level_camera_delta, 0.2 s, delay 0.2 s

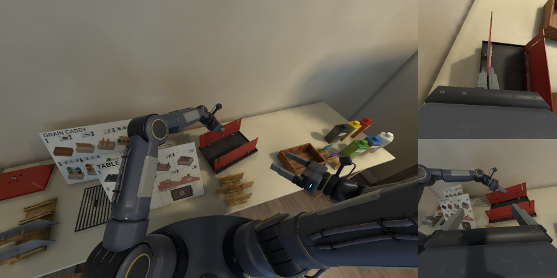R 261 457 272, -67 23 70, 73 32 60, 110. L 79 646 609, 56 78 29, 51 -4 -86, 2. Base. Camera 789, 0 77 63, 100 0 0

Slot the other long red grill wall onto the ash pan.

R500500500500500500500 L500510501500500499498 B500500500
